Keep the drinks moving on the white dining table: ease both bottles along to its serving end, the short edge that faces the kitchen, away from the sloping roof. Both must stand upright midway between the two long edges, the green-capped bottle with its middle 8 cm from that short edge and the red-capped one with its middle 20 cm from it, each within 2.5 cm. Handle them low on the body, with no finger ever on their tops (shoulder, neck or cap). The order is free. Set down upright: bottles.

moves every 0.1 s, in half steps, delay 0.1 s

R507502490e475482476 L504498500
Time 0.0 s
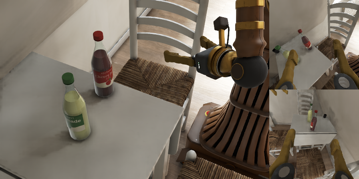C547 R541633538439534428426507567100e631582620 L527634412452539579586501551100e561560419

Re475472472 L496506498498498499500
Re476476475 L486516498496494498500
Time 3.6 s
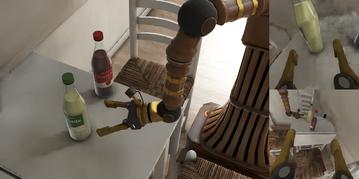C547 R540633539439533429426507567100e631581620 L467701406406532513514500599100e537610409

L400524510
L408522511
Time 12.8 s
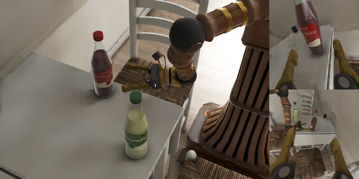C547 R540633539439533428426507567100e631581620 L484704454402514512512500599100e533627416

L409514505501498498500
L397516508
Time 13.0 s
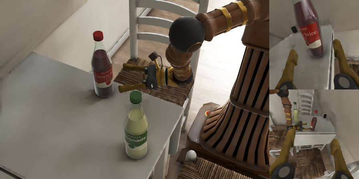C547 R540633539439533429426507567100e631581620 L480705455402514512512500599100e533627417

L401514508
L423510506
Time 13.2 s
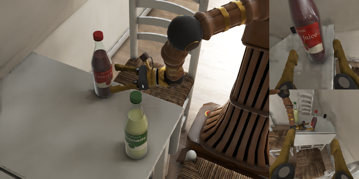C547 R540633539439533429426507567100e631581620 L472706455402514511511500599100e532628419

L451506503
L473502502
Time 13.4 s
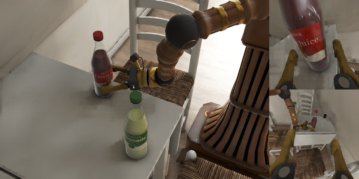C547 R540633539439533429426507567100e631581620 L464707456402515511511500599100e531629422

hold
L498498499
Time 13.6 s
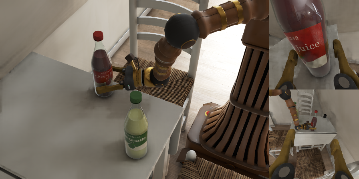C547 R540633539439533429426507567100e631581620 L461708456402515511511500599100e531629423

L503498499498500499460
L503498497498500499460
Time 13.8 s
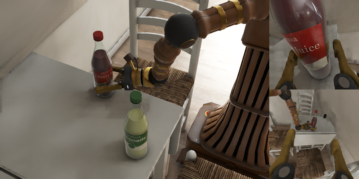C547 R540633539439533428426507567100e631581620 L461708457402515511511500599100e531629423

L503498497500500500460
L503498497500500500460
